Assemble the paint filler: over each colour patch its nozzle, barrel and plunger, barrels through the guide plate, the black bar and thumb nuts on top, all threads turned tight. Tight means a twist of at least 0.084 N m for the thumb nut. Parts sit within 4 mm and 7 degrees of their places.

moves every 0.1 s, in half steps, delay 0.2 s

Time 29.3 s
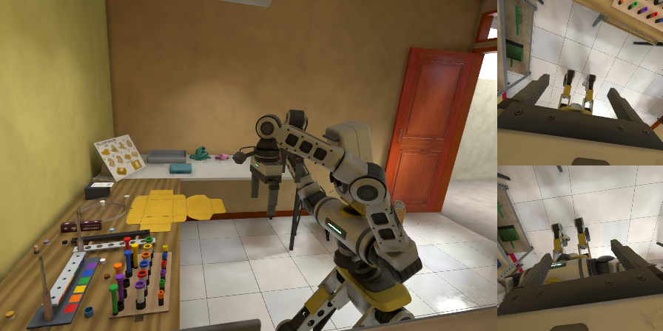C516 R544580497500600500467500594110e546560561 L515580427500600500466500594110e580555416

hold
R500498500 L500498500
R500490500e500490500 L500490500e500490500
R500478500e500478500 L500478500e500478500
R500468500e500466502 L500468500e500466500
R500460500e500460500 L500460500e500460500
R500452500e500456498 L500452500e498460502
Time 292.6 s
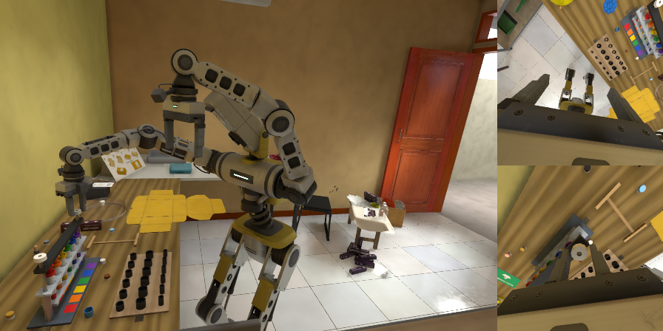C516 R350624485500600500513500599037e397559539 L461545425500600500424500565110e522521448

R500500500502390501500
R500500500502390501500
R500500500500390500500
R499500502500390500500
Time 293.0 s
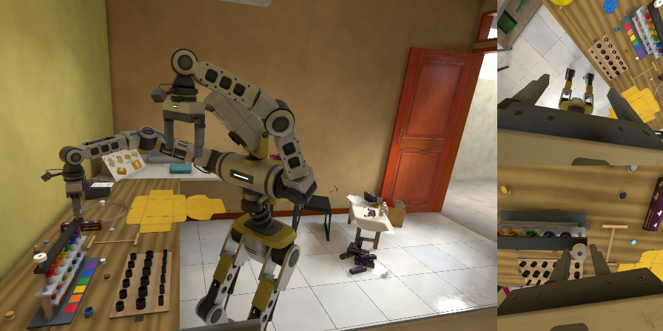C516 R350624485500600500436500577037e396561540 L461545425500600500424500565110e522521448

R498500499500390500500
R501500498500390500500
R500500500502390501500
R500500500502390501500e502496496
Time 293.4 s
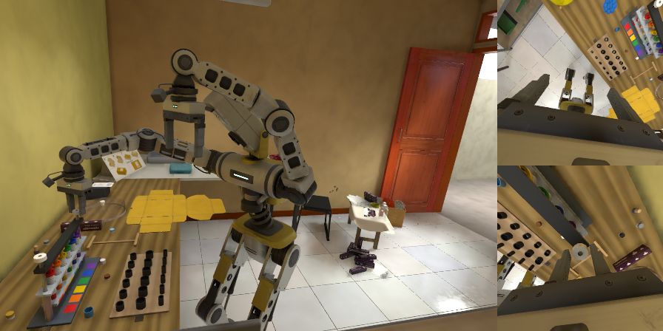C516 R350624485500600500400500506037e395563541 L461545425500600500424500565110e522521448

R498500499500390500500
R498500499500390500500
R500502500500390500500
R500500500500390500500e503496499
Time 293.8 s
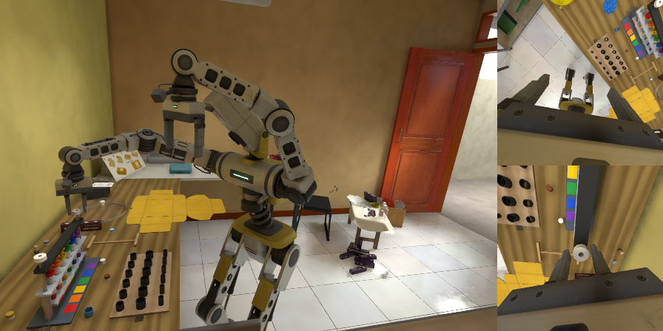C516 R350624485500600500428500431037e395563540 L461545425500600500424500565110e522521448

R501500498500390500500
R501498498499390502500
R500500500500390500500
R500500500500398500500
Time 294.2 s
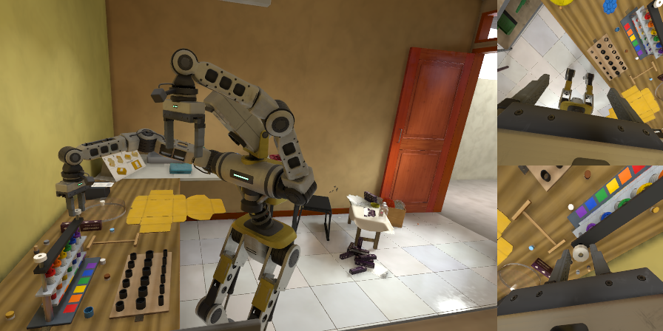C516 R350624484500600500502500400037e395563540 L461545425500600500424500564110e522521448

R501500498500436500500
R500502500500476500500
hold
hold
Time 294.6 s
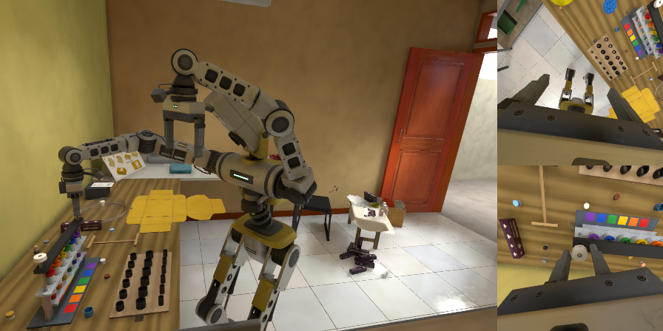C516 R350624484500600500557500418037e395564541 L461545425500600500424500565110e522521448

R500498500500502500485
hold
R500500500
hold
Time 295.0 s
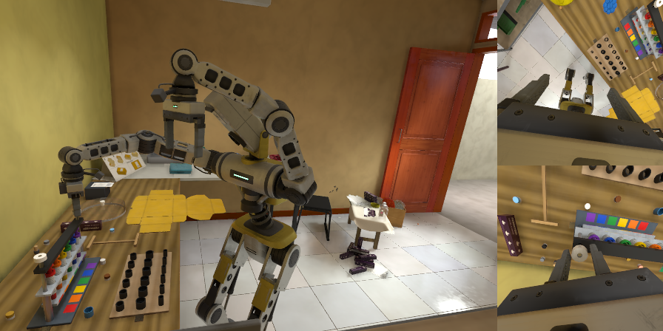C516 R350625485500600500557500418027e395564541 L461545425500600500424500565110e522521448

R501500498500506500500
R500500500500544500494
R500500500500586500500
R500500500500606500500
